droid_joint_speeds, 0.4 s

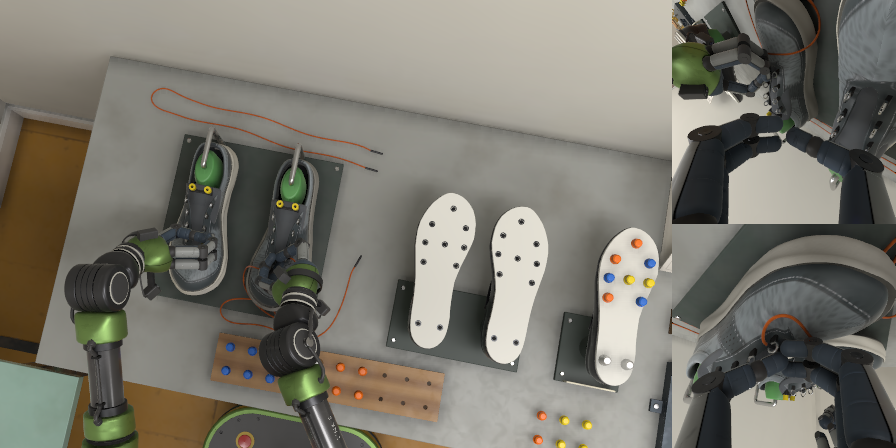R joints -34 7 86 -40 -45 -87, 587 84 81, 42 47 -78, -85 51 -15, 0, tips 0 -5 128, 12 5 131, -12 4 130. L joints 13 4 101 17 -73 -104, 589 193 149, 40 -75 -53, 39 66 -64, 3, tips 0 11 130, 12 -10 131, -12 -9 131. Torso joints 674. Base. Camera 489 -66 1452, 13 4 -99, 19 -98 -1

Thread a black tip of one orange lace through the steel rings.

[0.14, -0.10, 0.06, 0.56, 0.34, 0.27, 1.00, 0.000, 0.000, 0.000, 0.000, 0.000, 0.000, 0.000, 0.000, 0.000, 0.34, -0.09, 0.01, 0.55, -0.14, 0.78, 0.96, 0.000, 0.000, 0.000, 0.000, -0.003, 0.001, 0.000, 0.000, 0.000, 0.000, 0.000, 0.000, 0.000]
